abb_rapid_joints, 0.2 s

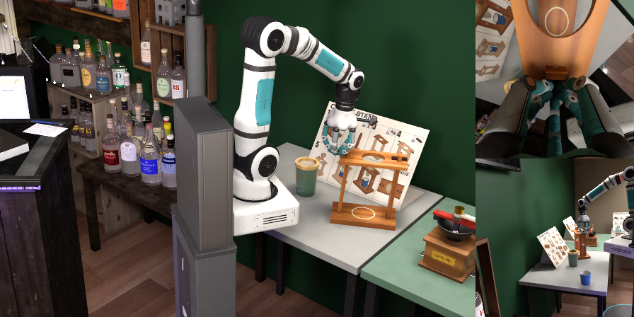R joints -19 -3 126 5 60 -171, 404 141 247, -7 5 -100, -99 -14 7, 12, tips 0 -17 145, 18 -4 145, 7 9 146, -9 11 144, -11 -3 146. Torso joints 644. Base. Camera -513 -1512 1110, 29 85 -43, 95 -32 1
MoveAbsJ [-19.5,-2.6,125.5,4.5,60.2,-170.9], vmax, fine, tool0;
g_MoveTo 12.2;
Set_thumb [0.0,-16.9,145.1];
Set_index [17.8,-4.2,145.4];
Set_middle [6.9,8.8,146.3];
Set_ring [-8.6,11.3,144.1];
Set_little [-11.5,-3.2,146.0];
Set_torso [644.1];
Set_base [0.0,0.0,0.0];

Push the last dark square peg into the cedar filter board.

MoveAbsJ [-19.6,-2.8,125.6,4.5,60.2,-170.8], vmax, fine, tool0;
g_MoveTo 0.0;
Set_thumb [0.0,-14.8,144.5];
Set_index [15.8,-7.2,144.4];
Set_middle [1.9,4.8,143.3];
Set_ring [-7.8,10.4,144.2];
Set_little [-7.5,-0.2,144.0];
Set_base [0.2,0.0,0.0];
